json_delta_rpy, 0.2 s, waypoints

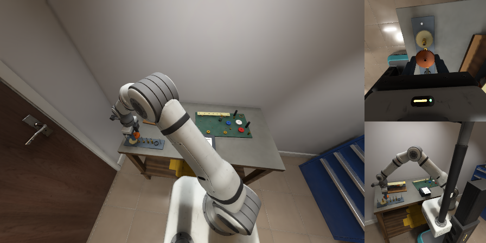R 375 508 100, 0 0 -100, 100 2 0, 48. Base. Head 8 51. Camera -1 160 746, 63 8 -77, 13 -99 0

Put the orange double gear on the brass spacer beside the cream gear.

{"arm": {"position": {"x": 0.0, "y": 0.0, "z": -17.2}, "grip": 0.35}, "head": {"pan": -0.1, "tilt": 0.0}}
